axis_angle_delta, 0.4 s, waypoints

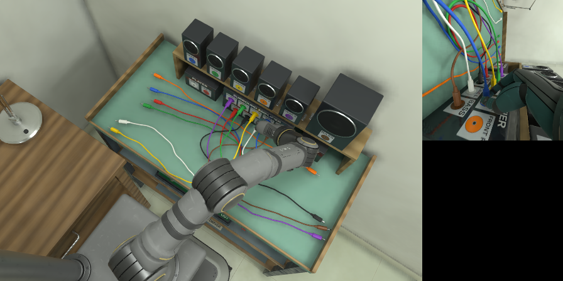R 593 -38 84, 64 18 -75, -21 98 5, 0, tips 19 33 103, 14 50 105, 6 37 53. Base. Camera 111 -148 1062, 32 21 -92, 56 -83 0

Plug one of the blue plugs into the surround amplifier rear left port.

position: 1.1 0.0 -0.2; rotation: -0.31 -0.82 -0.48 0.5; thumb: -0.3 2.0 -0.9; index: 0.4 -2.4 -1.1; middle: 0.0 0.0 0.0
base: 0.0 0.0 0.0
